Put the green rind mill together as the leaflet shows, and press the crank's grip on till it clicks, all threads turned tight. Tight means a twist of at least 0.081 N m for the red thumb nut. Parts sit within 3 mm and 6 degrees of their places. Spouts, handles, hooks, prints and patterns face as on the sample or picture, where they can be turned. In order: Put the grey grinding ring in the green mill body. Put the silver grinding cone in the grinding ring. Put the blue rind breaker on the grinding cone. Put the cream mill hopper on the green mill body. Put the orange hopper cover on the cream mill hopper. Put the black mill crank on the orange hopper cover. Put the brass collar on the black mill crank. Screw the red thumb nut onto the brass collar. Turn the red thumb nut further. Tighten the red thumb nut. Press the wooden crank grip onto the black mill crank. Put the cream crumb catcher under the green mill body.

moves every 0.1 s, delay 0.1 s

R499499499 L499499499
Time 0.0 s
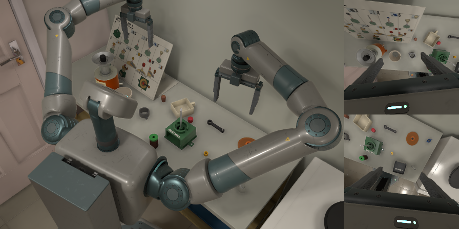C546 R556703457500600500587500450128e593651381 L459713575500600500587500451128e390660528

B501505500
B503516498
B505532496
B508545495
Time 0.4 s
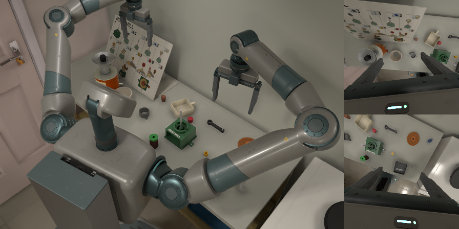C546 R552704459499600501587501450128e588651385 L457712578499600500587501450128e385660532

B509553495
B509554495
B509550496
B507541496
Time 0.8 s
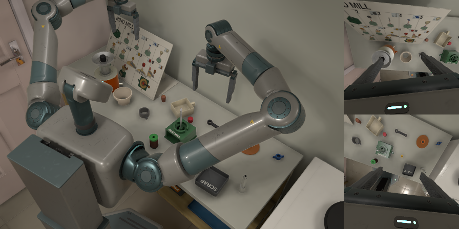C546 R535703473500600500586500449128e574651395 L441714593500600499586500449128e373661544

B505528497
B502512499
hold
hold
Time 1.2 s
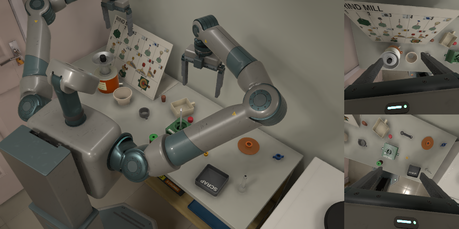C546 R528703479500600500586500448128e564651402 L434713599500600500586500448128e364660553

hold
hold
hold
hold
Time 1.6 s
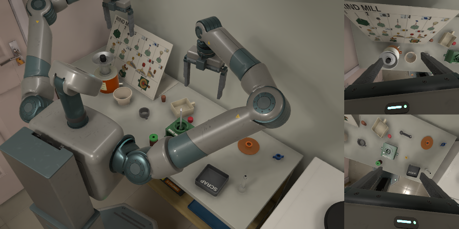C546 R529703478500600500586500448128e564651402 L436713598500600500586500448128e365660553

hold
hold
R505506493500502500460 L503506491500500500460
R510514487500505500460 L506516484500500500460
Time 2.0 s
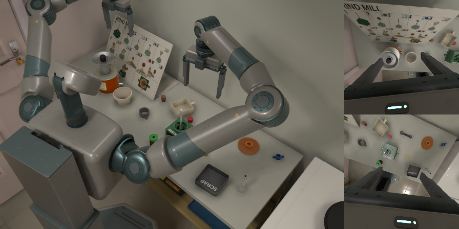C546 R529703478500600500586500448128e564651402 L435713598500600500586500448122e364660553

R518526478500509500460 L512530472500500500475
R524535471500513500460e517528468 L517539463
R530543465500515500460e518534462 L521546456
R532546463500516500484e517539459 L521550453
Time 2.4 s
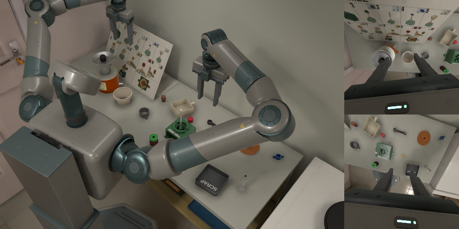C546 R537716469500600500577500436048e570660391 L441726586500600500586501448082e362663554

R533548462500517500500e516544457 L521552451
R532548462500517500500e513547457 L521552451
R532547461500517499500e510550457 L522552452
R532547461500517499500e506551457 L522551452
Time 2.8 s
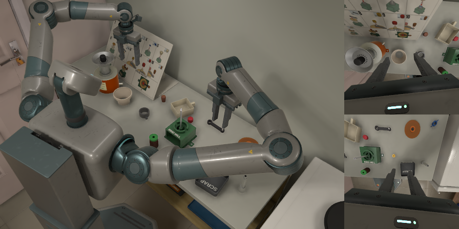C546 R548731457499600500564501423041e574673378 L448743571499600501586501448082e364667556

R532547461500517499500e502552457 L522552452
R532548462500517500500e498552458 L521552452
R532548462499516500500 L521552452
R532547463499516500500 L520552453e540516504
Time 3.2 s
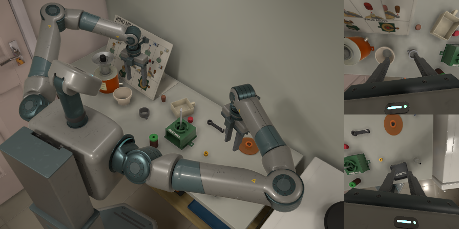C546 R560749443499600501546501411041e575692362 L456762554499600500586501448082e373671558

R530545464500516499500 L517554460500500499500
R528541467500515499500 L513554469
R521532473500512499500 L507546480
R515521482500508499500 L503534490
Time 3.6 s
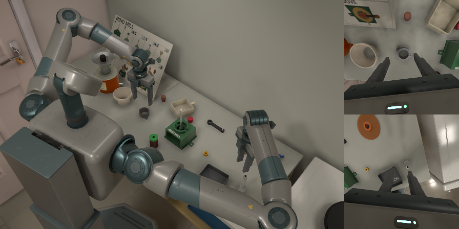C546 R571765430499600501529501404041e571711348 L463782541499600501586501448082e386678560

R507511490 L500519497
hold
hold
hold
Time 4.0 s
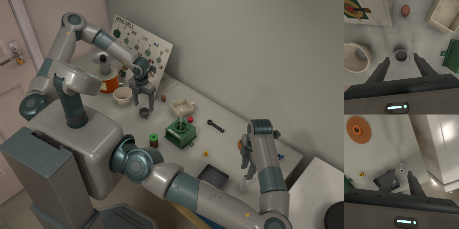C546 R574769427500600501524501403041e568717343 L463789539500600500586500448082e390684561

hold
hold
R498498500 L498499500
R498497500 L497498500
R498497500
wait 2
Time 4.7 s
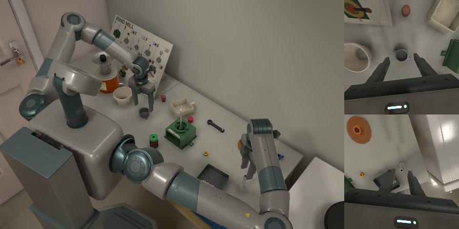C546 R574769427500600501524501403041e568716343 L463788539500600500586500448082e389683561

hold
L499506499500501500500
L499512499
L499517499e505510502
L499517500e507510501
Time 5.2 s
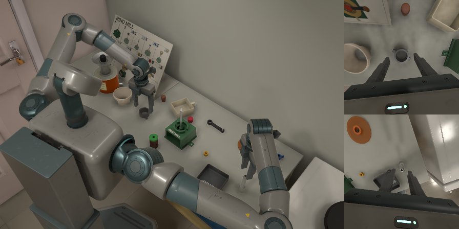C546 R574769427500600501524501403041e568716343 L463791539500600500585500448082e390685562

Re501494502 L499514499e505508501
L499510499e504507501
L499506500e502505501
Le501504501
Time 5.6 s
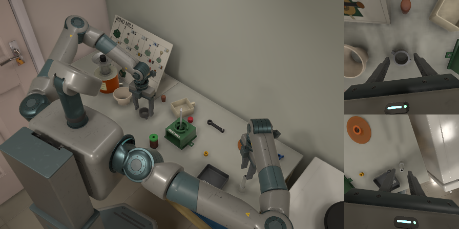C546 R574769427500600501524501403041e568715343 L463796539500600500585500448082e392688562

L499500500
L499499499500501500471
hold
hold
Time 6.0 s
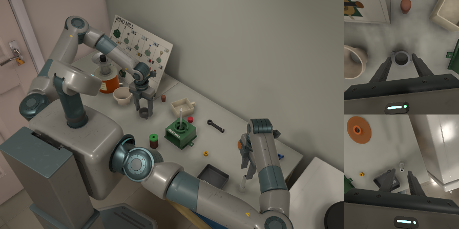C546 R574769427500600501524501403041e568715343 L463797539500600500585500447056e392688562

L499499500500500500497
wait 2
L500488499
L503475496500499499500
L512458489500497499500e506474492
L521447481500495500500e517467487
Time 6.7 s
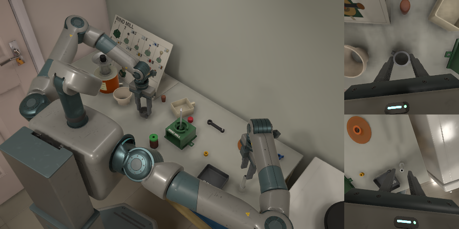C546 R574769427500600501524501403041e568715343 L463794539500600500585500447055e391687562

L530442474500493500500e526464483
L535441470500492500500e531466480
L537442468500491500500e533467478
L538442467500491500500e533468476
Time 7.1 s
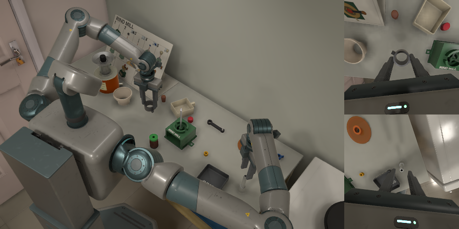C546 R574769427500600501524501403041e568715343 L475772529500600500589500455055e402671554

L538442467500491499500e533469474
L538443467500492499500e533471472
L540445466500492499500e535473469
L542451464500491500500e539477466
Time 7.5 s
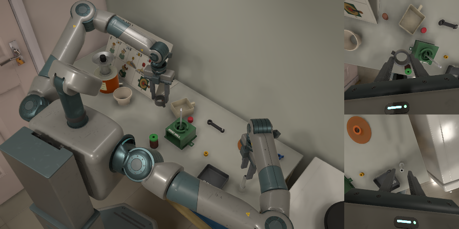C546 R574769427500600501524501403041e568715343 L487754519500600500593500464055e410662547

L543464463500491500500e542484466
L542480464500492499500e543493468
L534503471500493499500e538503476
L524524479500493499500e531512485
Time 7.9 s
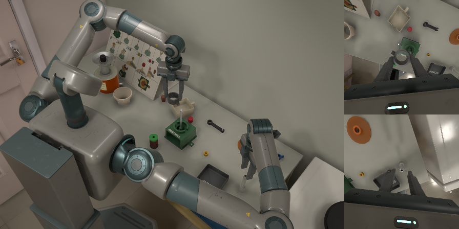C546 R574769427500600501524501403041e568715343 L503741506499600500597501475055e425656535

L512546489500492499500e525522496
L504560495500492499500e521528502
L499561499500493500500e517529505
L498553500500495500500e515526504
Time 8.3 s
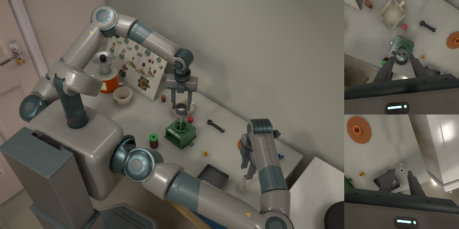C546 R574769427500600501524501403041e568715343 L510758501500600500599500485055e436664532

L498540500e511521503
L498529499e509517502
L498515499e506511501
L498506500e503506501
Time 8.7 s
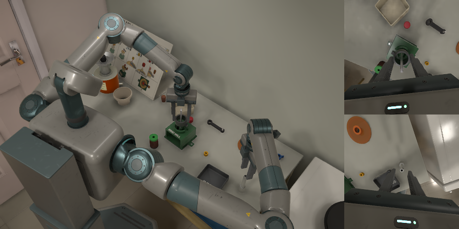C546 R574769427500600501524501403041e568715343 L510771501500600500599500488055e439669533

Le501502500
hold
hold
L499501498
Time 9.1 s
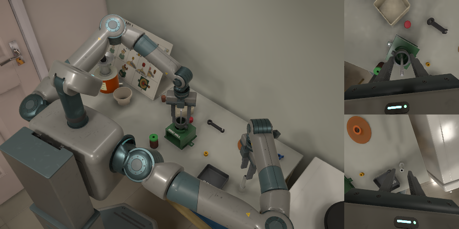C546 R574769427500600501524501403041e568715343 L510774501500600500599500488055e439671533

L499505498
L499507498
L499505499500500499500
L499502499
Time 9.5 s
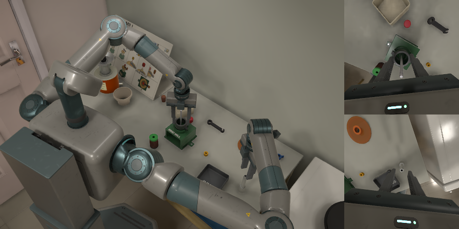C546 R574769427500600501524501403041e568715343 L510776500500600500599500488055e440672533

hold
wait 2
L497498500
hold
L497498500
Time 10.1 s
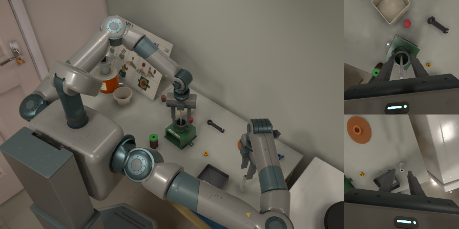C546 R574769427500600501524501403041e568715343 L510776500500600500599500488055e440672533

hold
hold
L499502500
L499506499
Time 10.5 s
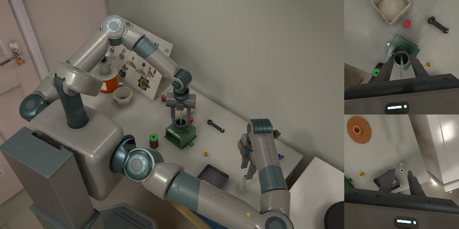C546 R574769427500600501524501403041e568715343 L510776500501600500599499488055e439672534

L500508499
L500506500
L499503500500500500500
L498501500500500500512
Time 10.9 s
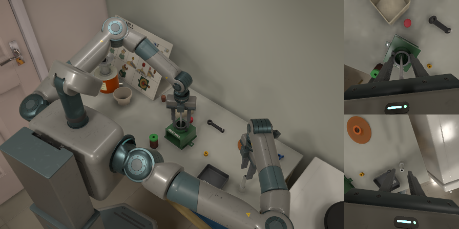C546 R574769427500600501524501403041e568715343 L510780500500600500599500488055e441674534

hold
hold
L499499499
hold
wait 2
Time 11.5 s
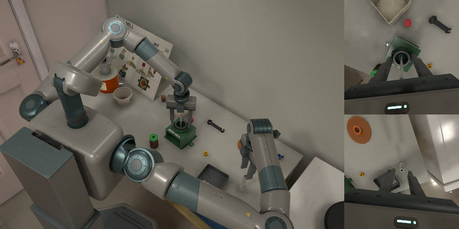C546 R574769427500600501524501403041e568715343 L510780500500600500599500488067e441674534

R498506500499501500500
R499514499
R499524499
R499530499
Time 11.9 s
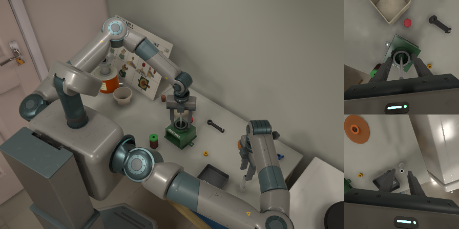C546 R574772427500600500523500403041e568715343 L510780500500600500599500488067e441674534

R499531499
R499528499
R499520500
R498513500
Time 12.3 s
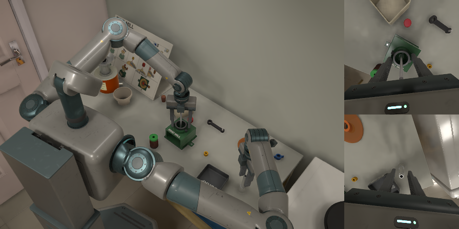C546 R574783427500600499523500403041e568716342 L510780500500600500599500488067e441674534

R499506500
hold
hold
R498499500500500499471
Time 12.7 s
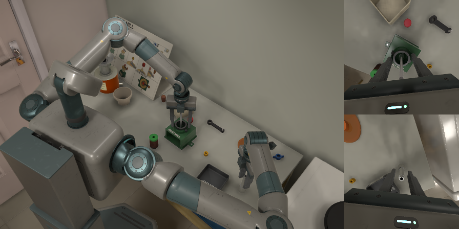C546 R574786427500600500523500403041e568716342 L510780500500600500599500488067e441674534

hold
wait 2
R499498500500500500496
hold
hold
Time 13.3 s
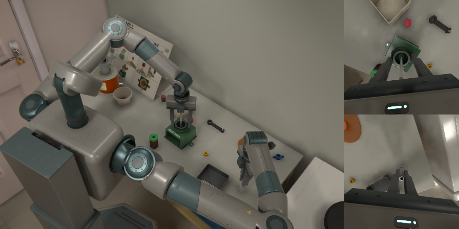C546 R574786427500600500523499403015e568716342 L510780500500600500599500488067e441674534

R499488499 L498488501
R498476500 L497478505
R494461504 L493473515500499500500
R488452512500501500500 L489477527500498500540e481490511
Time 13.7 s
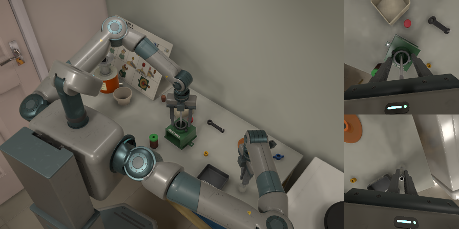C546 R574783427500600500523500403015e568716342 L510777501500600500599500488067e440672534

R477452525500504500500 L482487543500496500540e474495518
R467457537500506500500 L476496557500495500540e467501525
R460464545500508500500 L467502564500495500529e460505529
R456467548500508500500 L461505565500495500500e456506529
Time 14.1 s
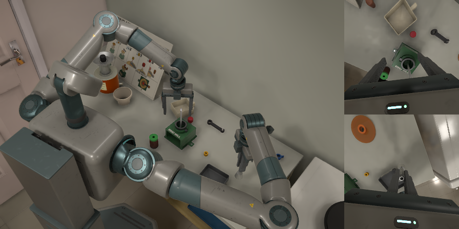C546 R566766436500600500518500402015e574705355 L503771517500600500600500493107e426670543

R454469548500508500500 L455505561500495500500
R454470548500508501500 L450505557500495500500
R454470549501508501500e505454566 L445505553501495500500
R455470550501509501500e499454569 L441506550501494500500
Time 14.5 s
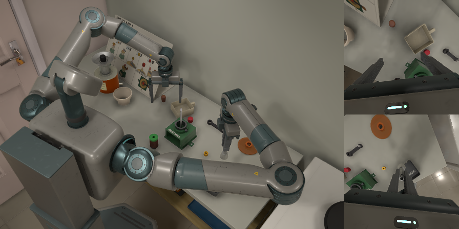C546 R552756452501600499509499400015e578693372 L490773537500600499600500498126e412672551

R455469550501509500500e494455569 L437506544501494500500
R455470550500509500500e490458569 L434506538500494501500
R455470550501508500500e484460567 L431506531500495501500
R455470550501508500500e480463565 L429507526500495501500e431514511
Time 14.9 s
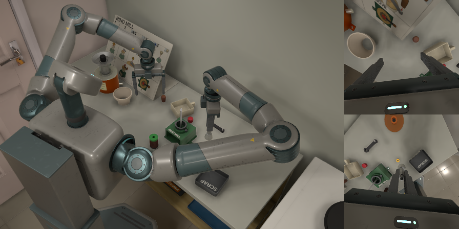C546 R536746470500600499498499400015e577676396 L468776554500600500600500506126e390673558

R455470549501508500500e476465563 L429508520500495500500e429518508
R455471548500508500500e472468561 L432507516500495500500e431523505
R458475545500508500500e471473555 L445505512500496500500e444522502
R463481539501507500500e473480547 L461504507500497501500e461519501
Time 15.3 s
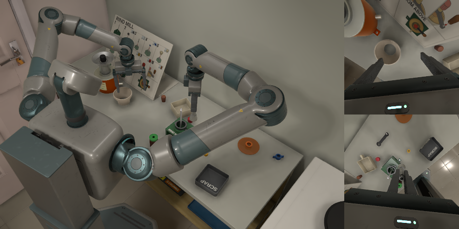C546 R518734490500600499487499401015e566660424 L441779563501600500599499512126e359680560

R474493528501505500500e481489535 L479502504
R485504517e490498523 L492500500
R494507507e497503512
Re500503505
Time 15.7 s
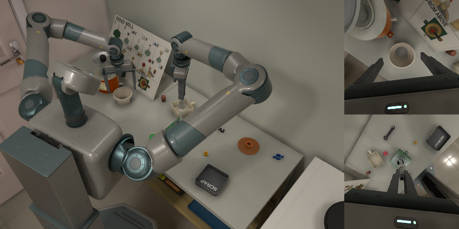C546 R509733500501600499481499402015e561658434 L433780565500600500599500514126e353682560

hold
hold
hold
R500499499
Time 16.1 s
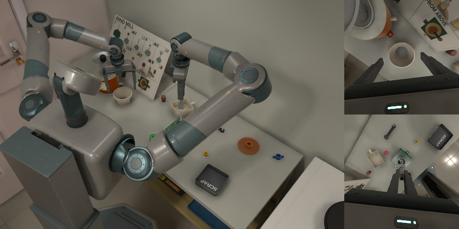C546 R509733501500600499481499402015e561658434 L433780564500600500599500514126e353682560

hold
R501500498
R501500497 L501499498
hold
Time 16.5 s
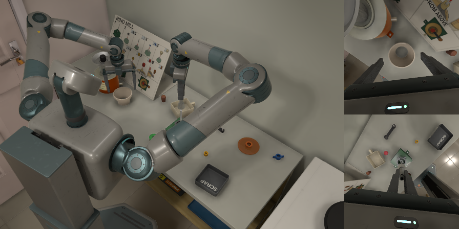C546 R509733501500600499481499402015e561658434 L433780564500600500599500514126e353682560

hold
hold
hold
R500504500
R499511500501501500500
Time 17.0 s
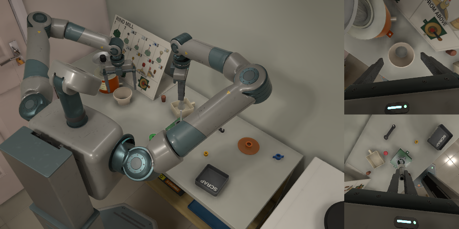C546 R510734500500600499481499402015e561658434 L433780564500600500599500514126e354682560

R499519500
R499525499
R500533499e505515509
R500540499e505518511
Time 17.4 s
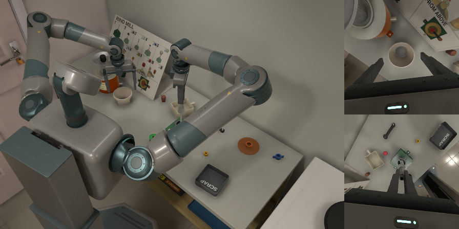C546 R509741501500600500480500402015e562661435 L433780564500600500599500514126e354682560

R500545499e505521513
R499546498e505523513
R499544499e505523513
R499540498e504522513
